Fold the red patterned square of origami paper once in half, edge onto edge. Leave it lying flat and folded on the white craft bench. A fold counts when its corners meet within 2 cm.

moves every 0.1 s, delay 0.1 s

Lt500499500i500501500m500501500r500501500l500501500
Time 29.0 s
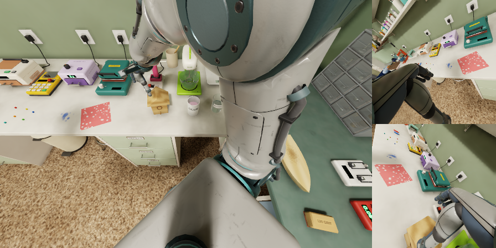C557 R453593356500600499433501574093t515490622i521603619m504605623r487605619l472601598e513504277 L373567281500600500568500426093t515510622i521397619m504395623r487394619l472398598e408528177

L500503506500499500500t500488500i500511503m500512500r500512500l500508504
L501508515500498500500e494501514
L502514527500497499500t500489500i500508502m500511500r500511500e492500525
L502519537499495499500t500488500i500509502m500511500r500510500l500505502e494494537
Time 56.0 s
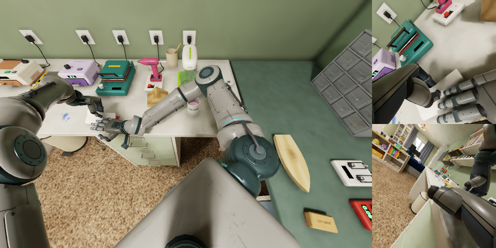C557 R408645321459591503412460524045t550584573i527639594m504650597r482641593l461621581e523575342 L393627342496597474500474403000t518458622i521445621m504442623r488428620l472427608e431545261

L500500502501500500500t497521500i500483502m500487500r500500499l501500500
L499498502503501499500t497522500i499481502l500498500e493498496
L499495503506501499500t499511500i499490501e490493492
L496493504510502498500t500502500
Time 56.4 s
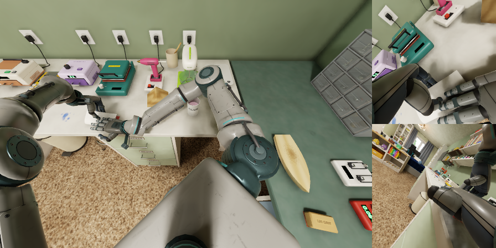C557 R408645321459591503412460524045t550584572i527639594m504650597r482641593l461621581e523574342 L393625344497598480498480402034t514478622i521428624m504430623r488428619l472427608e429544259

L494490504513503497500i500501499
R499501500 L486487503512504497500
R499503500 L479485500509505498500t500499500
R500505500e503510500 L476487496506506499500
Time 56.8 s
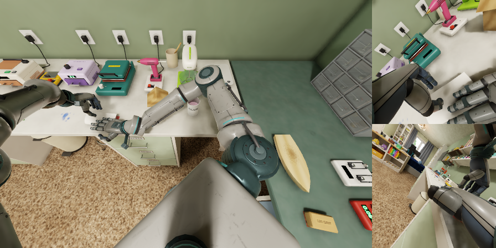C557 R408646321459591503412460524045t550584573i527639594m504650597r482641593l461621581e522575342 L387620345500600495492495400033t515477622i521429623m504429623r488428619l472427608e421542253

R500505500e504512500 L477489492504505499500
R500506501e503515499 L484494485500503498500
R500506500e504515499 L493501478495501498500
R500507500e505515499 L497505474492500498500
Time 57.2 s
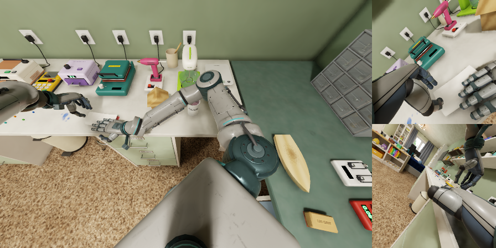C557 R408649321460591503412460524045t550584573i527639594m504650597r482641593l461621581e524581342 L381618339502600495487495401032t515476622i521428623m504429623r488428619l472427608e416542249

R500507500e503516498 L498507474491500498500
R500507500e504515498 L500512479493500499500
R500507500e504514498 L502516486
R500507501e504512498 L503516493
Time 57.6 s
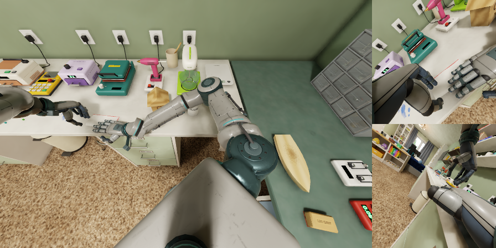C557 R407651321459591503412460524045t550584572i527639594m504650597r482642592l461621581e526587341 L381623329503599486487487402032t515476622i521428623m504429623r488428619l472427608e415539246

R500506501e503510498 L503513497
Re502508498 L502508500
Ri499499502
Ri499498503
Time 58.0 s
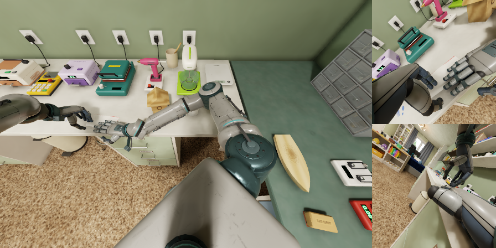C557 R407652321459591504412459524046t550584573i526639594m505650596r482643591l462621580e527591340 L381626329503599486487487402032t515476622i521428623m504429623r488428619l472427608e415540247

Ri499497503
Ri499499501 L499501500
Ri500501498 L498506498499500499500
Ri500499500 L496511496
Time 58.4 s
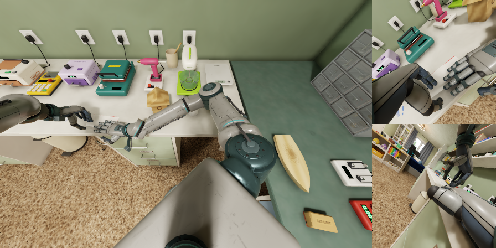C557 R407652321459591504412459524046t550584573i526639594m505650596r482643591l462621580e527591340 L381627329504599486487486402032t515476622i521428623m504429623r488428619l472427608e414540247

L497512496
Ri500499502 L499511498
Ri500498504 L500509500
Ri500495507 L500508501
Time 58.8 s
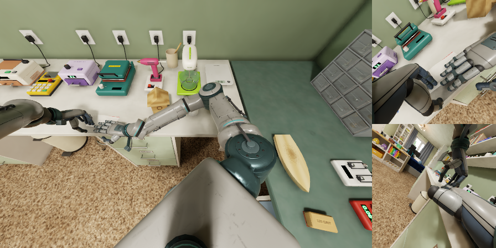C557 R407652322459591504412459524046t550584573i526639594m505651596r482643591l462621580e527591340 L380632328504599485487486402032t515476622i521428623m504430623r488428619l472427608e413543247

Ri500496505 L499508500m500499500
L499508499499500500500
R500504500i500499501 L499508499m499497501
Ri500502497 Lm499496501
Ri500505493 Lm499495502
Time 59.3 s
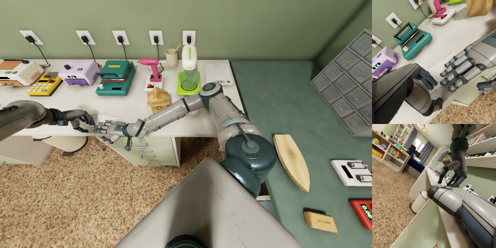C557 R407652322458591504412459524045t550584573i526638595m505650597r482642592l461621581e527591340 L380632328504599486487487402031t515476622i521429623m504432622r488428619l472427608e412543247

Ri501505493
Ri500502497 Lm499494502
R500504501i500497504 L499508498m499493502
Ri499495506 L499509498i501500501
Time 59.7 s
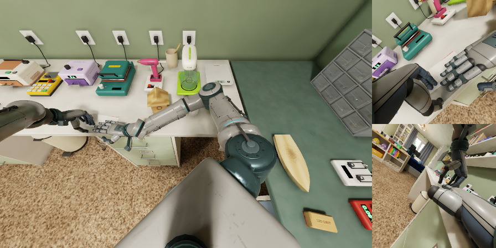C557 R407652322459591504412459524048t550584572i527643589m505651596r482643591l461621580e526591340 L380632328504599487487487402031t515476622i521429623m504432622r488428619l472427608e412543247

R501502501498502497500 Lm499492503
R503500501497503494500i500498502 L499508499
R506499500496504491500i500498502 Lm499492503
R510499499495505490500i500498503
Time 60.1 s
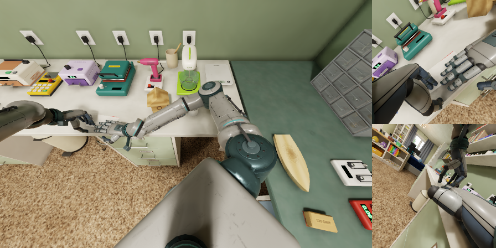C557 R408651322463593503411464527046t550584573i527639593m506651596r483643591l462621580e525587341 L380632328504599487487487402031t515476622i521429624m504431622r488428619l472427608e412543247

R513501497496506491500i499496505 Li500500499m498491503
R515502495496507492500i499495506 Lm498490503
R516502494496507492500
R516503494497506493500i498494507r500498503 Lm499489503
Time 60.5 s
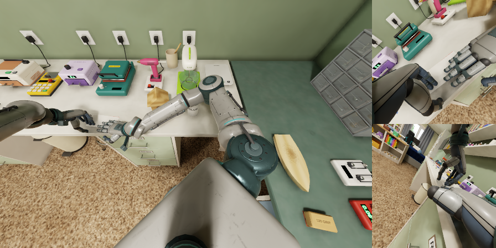C557 R414649320473596501410474535046t550584572i527639594m506652594r482644590l461621581e526583342 L380632328504599487487487402031t515476622i521429623m504431622r488428619l472427608e412543248

R517504494497505494500i498494506 Lm499489503
R517504494497505495500i498498503 Lm499488503
R518504494498505496500i499501499
R517504495498505496500i500504495 Lm499488503
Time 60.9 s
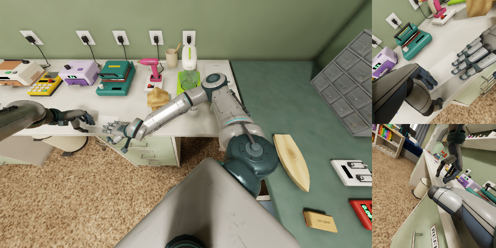C557 R422648317477597502412479543046t550584573i526639594m505652594r483643591l461621581e530582343 L380632328503599487487487402031t515476622i521429623m504431622r488428619l472427608e412543248

R517504496498504497500i501505493 Lm499487503
R516503496498504498500i502504494
R515503496i501498502 Lm498486503
R511503497499503498500i500496506r499499501
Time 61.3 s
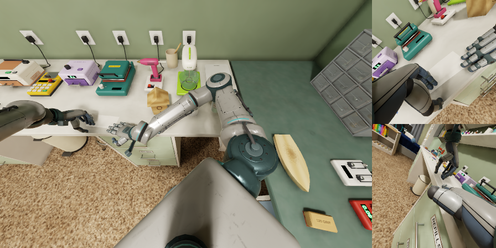C557 R428648315478598502414480547049t550584573i527643588m505652594r483643591l461621581e534582343 L380632328503599487487487402031t515476622i521429623m504431622r488428619l472427608e412543247

R507503499r498501498 Lm498486503
Rr498502496 Lm499485503
Ri500499502m498499501r498500498
R499503500i499500500m497501498r500498502 Lm499485503
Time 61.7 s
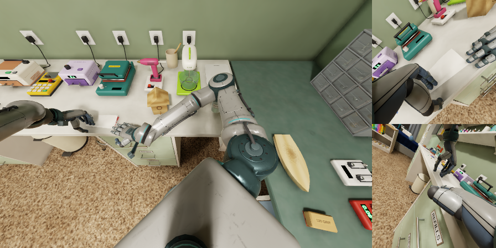C557 R430648315479598502415481549047t550584573i527640593m505652594r481644588l461621581e535582343 L380632328503599487487487402031t515476622i521429623m504430622r488428619l472427608e412543247

R499502500i499502498m496502497r501497504
R497496501498500500500i500503495m497503495 Lm499485503
R493489501497499501500i500504494m499501498r503495507
R483486504498498502500i500499501m502497504r503495507 L500508499m499484503
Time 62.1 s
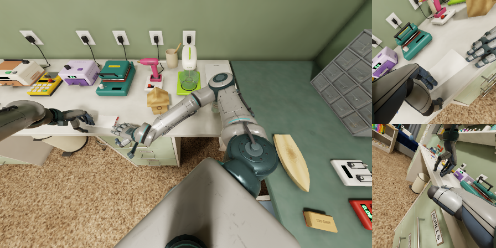C557 R430646314479598501415481549049t550584573i526642590m502654591r482642592l461621581e535581343 L380632328503599487487487402032t515476622i521429623m504430622r488428619l472427608e412543247

R473488507498496502500i500496505m502495506r501500501
R465494510499495501500m502496505r499502497
R463498511499495500500
R467504510500496500500r499501498
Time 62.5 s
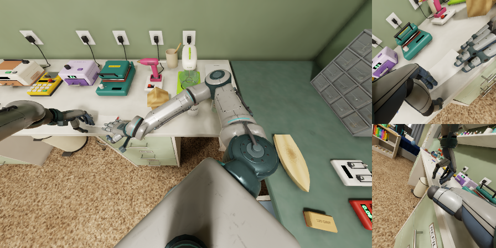C557 R418642317477597498412480544045t550584572i526639594m504650596r483640594l461621581e526578343 L380632328503599486487487402032t515476622i521429623m504429623r488428619l472427608e413543247

R475509508500497500500i500499501 L500508500
R486513505
R494514503 Lm499485503
R498509501
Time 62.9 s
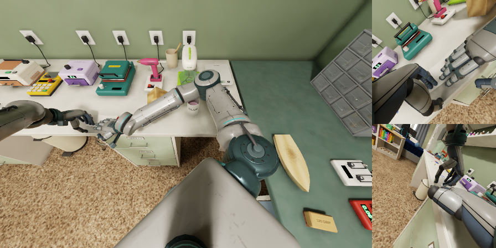C557 R409646319478597496411481541045t550584573i526638595m504650596r482641593l461621581e520579341 L380632328503599486487487402032t515476622i521429623m504429623r488428619l472427608e413543247

Lm499485504
hold
hold
hold
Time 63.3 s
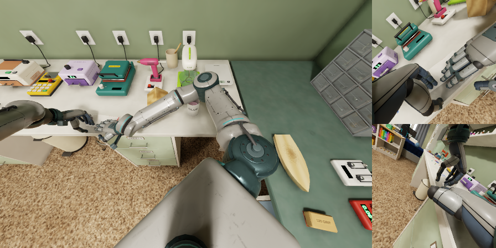C557 R409647319477597497411480541045t550584573i526638595m504650596r482641592l461621581e520580341 L380632328503599487487487402032t515476622i521429623m504429624r488428619l472427608e413543247

hold
R499503502
L500508500m499485502
R498503502m500500501
R498503502 Lm499486502
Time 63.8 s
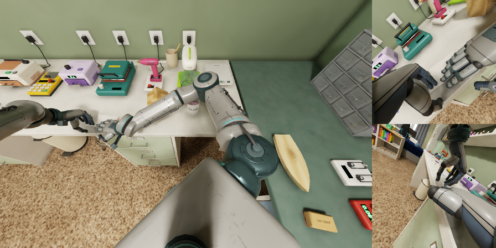C557 R409647320477597497411480541045t550584573i526638595m504650596r482642592l461621581e520580341 L380632328503599487487487402033t515476622i521429623m504428624r488428619l472427608e413543247

hold
hold
R499503501 Lm500488502
R499504501
R499506501
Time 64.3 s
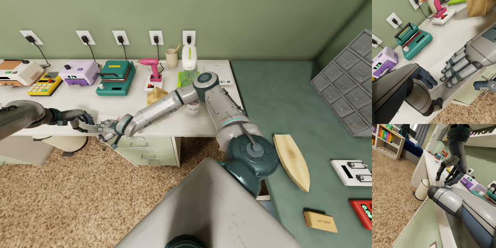C557 R409647320476597497411479541045t550584573i526638595m504651596r482642591l461621581e520580341 L380632328503599487487487402033t515476622i521429623m504427623r488428619l472427608e413543247

R499506501
R500506501 Lm500489502
R502506501r500499502
R506506500499501498500 Lm500490502
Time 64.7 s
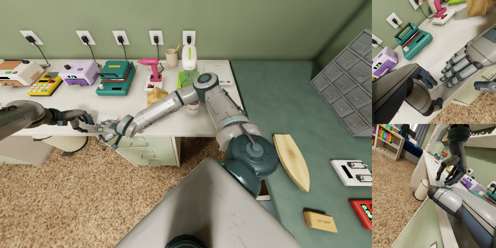C557 R409648320476597498411479541046t550584572i526638595m505652595r483643590l461621581e521581341 L380632328503599487487487402033t515476622i521429623m504427623r488428619l472427608e413543247

R510506498
R513506497498502499500 Lm499490502
R514506497498502499500i500499501
R515506497499503499500i500499502
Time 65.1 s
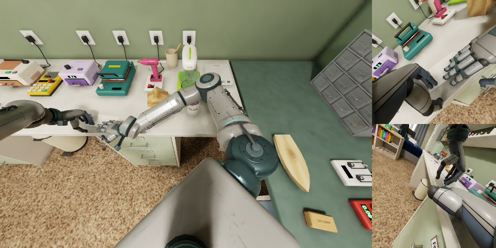C557 R414648319475597498412478542046t550584573i526639594m506652594r483644589l461621581e525582342 L380632328503599487487487402033t515476622i521429623m504428623r488428619l472427608e413543247

R515506497i500497504 Lm499491502
R515506497499502498500i500496505 L500508499
R515507497498502498500
R516507497498502498500i499496504 Lm500491502
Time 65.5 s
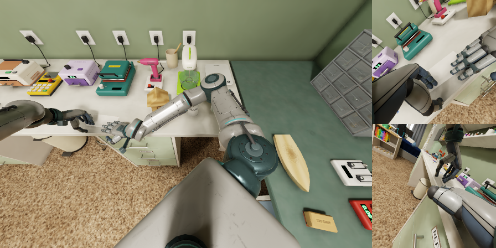C557 R420648317474597499413477544046t550584572i527638595m506652594r483644589l461621581e529582343 L380632328503599487487487402033t515476622i521429623m504428623r488428619l472427608e413543247

R516508497498502498500i498499501
R516508497498503498500i498501498 Lm500492502
R516508497i497501499
R515507497498502497500i497499501r499496505l498502497
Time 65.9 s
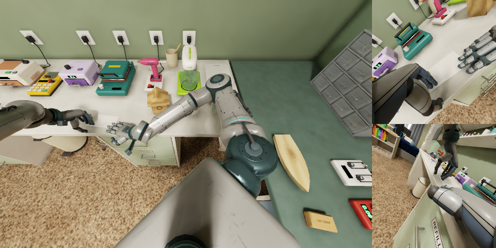C557 R425649316474597500414477546047t550584573i526640593m506653593r483645588l461621580e534583343 L380632328503599487487487402033t515476622i521429623m504428623r488428619l472427608e413543247

R513507498i499497503r499494508l496503495 Lm499493502
R510507498i501496504m497496505r498493509l495503495
R506507499i503494506m495496504r497491510l499500500
Ri504493508m494496505r496494507l503497504
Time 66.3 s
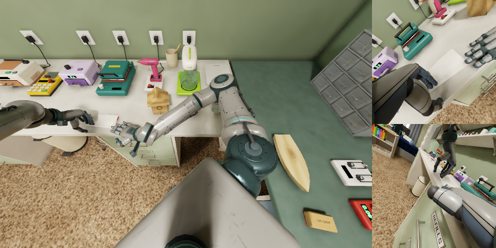C557 R430649315474597501415477547047t550584573i525639593m506653593r483644590l457624575e537583343 L380632328503599487487487402033t515476622i521429623m504428623r488428619l472427608e412543247

Ri504492509m494493508r495495506l504497505 L500509500m500494502
Ri503493508m497490511r495493508
R501508500497501497500i501492509m499488513r496492508
Ri499493507m502487513r498495505
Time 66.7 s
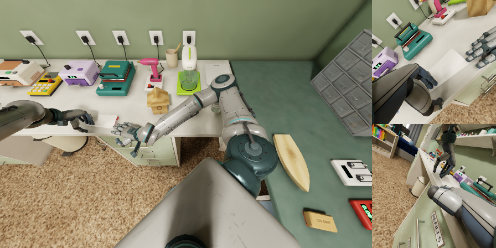C557 R430648315474596501415476547045t550584572i528638596m502651596r481643591l461621580e537583343 L380632329503599487487487402032t515476622i521429623m504428623r488428619l472427608e412543248

R501506500i497497503m504488513r500496505
R502498499i496503497m506489512r502495505 L501508499
R501486499498501497500i494505493m506490511r504495505 L501507499m500494502
R497470497501501498500i497505493m505493507r505497503 L500506499
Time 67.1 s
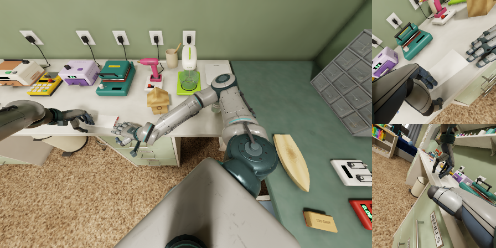C557 R430646315474597501415477548042t550584573i525637596m506646602r481639596l461621580e538581343 L380632328503599487487487402032t515476622i521429623m504429623r488428619l472427608e413543247

R494460496504500500500i501502498m501506493r502502498 L500505498
R493458494507500501500i503498502m497506493r499504496 L501504498
R493465493508500501500m496506493r498504496 L501499499
R494474494507500501500m496503496 L501490500
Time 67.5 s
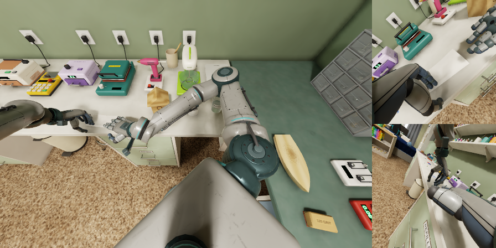C557 R428630313473596508416473547044t550584572i525639593m507646601r484640595l461621580e535574343 L380631328504599486487487402033t515476622i521429623m504427624r488428619l472427608e413542247

R496484497505501501500r499501499e492496500 L498478500500500500500
R499492498m499502498e496500500 L492467499503500500500m500503499
Re499500500 L484463497506500500500m500505498
L476466496512499500500m500505498
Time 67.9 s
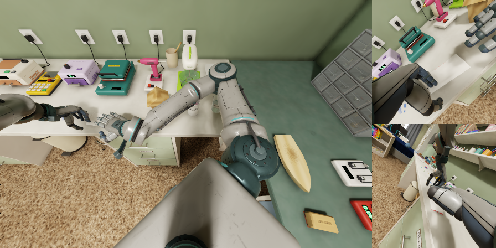C557 R427623312472595514417469546045t550584573i526638594m505649597r483641593l461621580e533572343 L378620327504599488487489401034t515476622i521429623m504424624r488428619l472427608e413537243

L472471496516499500500m500503499
L472474495517500500500
L475477495514500500500
L481483497510500500500
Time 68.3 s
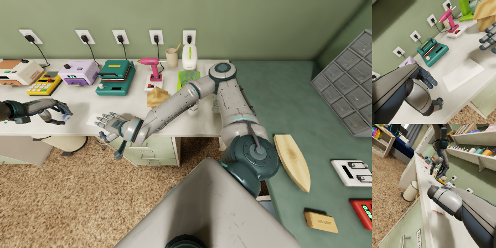C557 R427623312472595514416469545045t550584573i526638594m505650597r482641593l461621580e533572343 L367608326503599511487511401032t515476622i521429623m504428623r488428619l472427608e405536231

L488490499507500500500
L495496500
L499499499
hold
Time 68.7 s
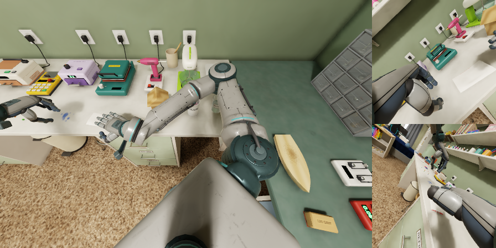C557 R427624312472595514416469545045t550584572i526638594m505650597r482641593l461621580e533572343 L362604326503598519487519403032t515476622i521429623m504429623r488428619l472427608e403537228

hold
L500501500
hold
R500499500 L500501500
R501499499 L500501501
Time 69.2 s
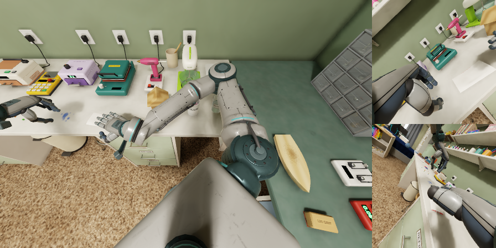C557 R427623312472595514416469545045t550584573i526638594m505650597r482641593l461621580e533572343 L362604326503598519487519403032t515476622i521429623m504429623r488428619l472427608e403537228

hold
R500500500
hold
hold
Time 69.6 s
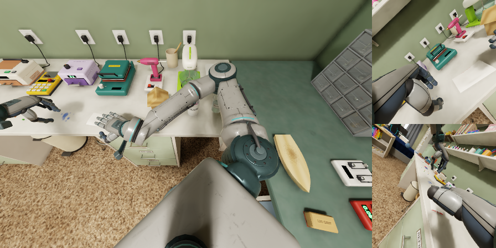C557 R427623312472595514416469545045t550584573i526638594m505650597r482641593l461621580e533572343 L362604326503598519487519403032t515476622i521429623m504429623r488428619l472427608e403537228

hold
hold
hold
hold
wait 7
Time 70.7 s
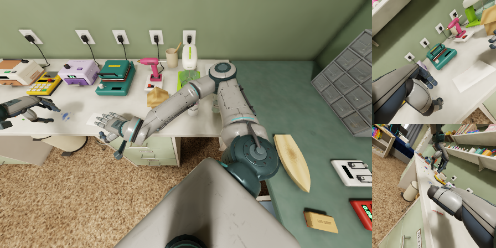C557 R427623312472595514416469545045t550584572i526638594m505650597r482641593l461621580e533572343 L362604326503598519487519403032t515476622i521429623m504429623r488428619l472427608e403537228

hold
hold
hold
hold
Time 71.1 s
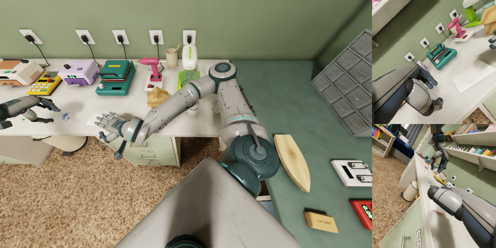C557 R427623312472595514416469545045t550584573i526638594m505650597r482641593l461621580e533572343 L362604326503598519487519403032t515476622i521429623m504429623r488428619l472427608e403537228

done
